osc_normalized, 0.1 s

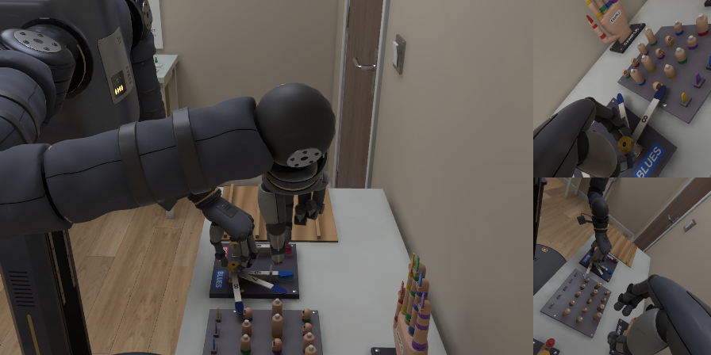R 432 -402 332, 0 0 -100, 0 100 0, 30, tips 15 25 124, 24 69 126, 6 70 126, -10 40 66, -22 39 59. L 328 -57 49, 0 0 -100, -95 32 0, 21, tips 14 -29 124, 24 -64 125, 6 -66 125, -10 -41 56, -22 -41 51. Camera 449 -951 699, -5 89 -45, 100 6 0

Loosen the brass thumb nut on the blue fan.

[0.000, 0.000, 0.000, 0.000, 0.000, 0.000, 0.38, 0.000, 0.000, 0.000, 0.000, 0.000, 0.000, 0.000, 0.000, 0.000, 0.000, 0.000, 0.000, 0.000, 0.000, 0.000, 0.000, 0.000, 0.003, -0.001, -0.002, -0.303, 0.44, 0.000, 0.000, 0.000, 0.000, 0.000, 0.000, 0.000, 0.000, 0.000, 0.000, 0.000, 0.000, 0.000, 0.000, 0.000]
